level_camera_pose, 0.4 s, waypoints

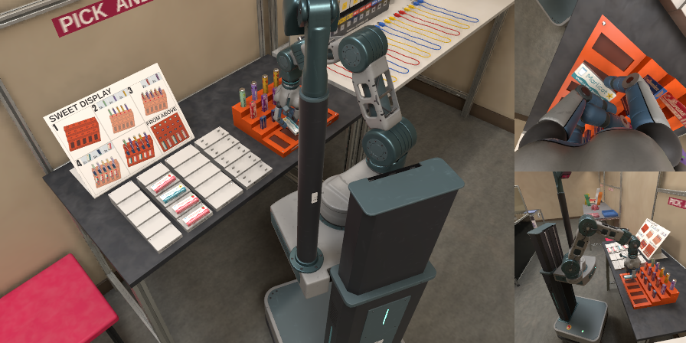R 60 946 1179, -2 100 5, -55 -6 83, 0, tips 0 23 127, 22 0 160, 0 -18 94, -22 0 160. Base. Camera 1875, -4 71 70, 100 6 0
R515737545498600505445494583000t500500500i500500500m500500500r500500500 B500500500

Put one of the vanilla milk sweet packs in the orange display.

R524741556498600507432494573000t500505494i482500492m500495501r518500492 B500500501
